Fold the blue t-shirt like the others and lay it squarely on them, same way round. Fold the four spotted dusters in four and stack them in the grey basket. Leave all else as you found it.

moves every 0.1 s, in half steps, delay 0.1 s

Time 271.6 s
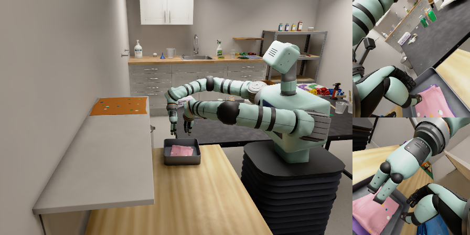C522 R497641543500600500496500400022t512522604i518556605m503556605e553590611 L517641544500600500520500402022t513478604i517444605m503444605e552579457

hold
R503496497
hold
hold
R503496495 L505498496
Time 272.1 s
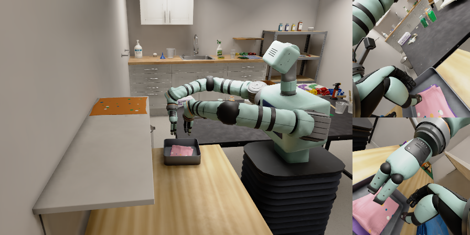C522 R497641543500600500496500400022t512522604i518556605m503556605e553590611 L517641544500600500520500402022t513478604i517444605m503444605e552579457

L506498495
L505496496
hold
hold
B500500499
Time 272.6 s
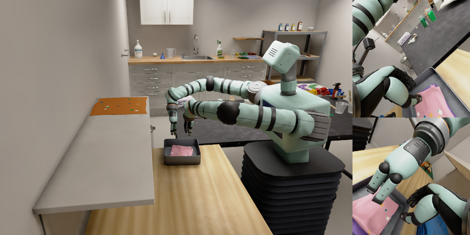C522 R497641543500600500496500400022t512522604i518556605m503556605e553590611 L517641544500600500520500402022t513478604i517444605m503444605e552578457

B503497490
B506492475
B508489467
B508491471
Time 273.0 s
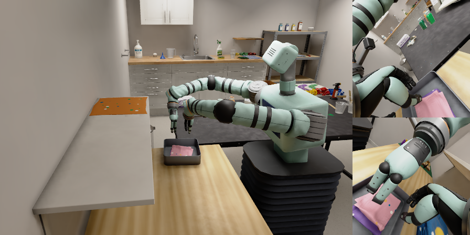C522 R497640554500600500490500401022t512522604i518556605m503556605e557590619 L517641553500600500514500401022t513478604i517444605m503444605e546579465

B504496485
hold
hold
hold
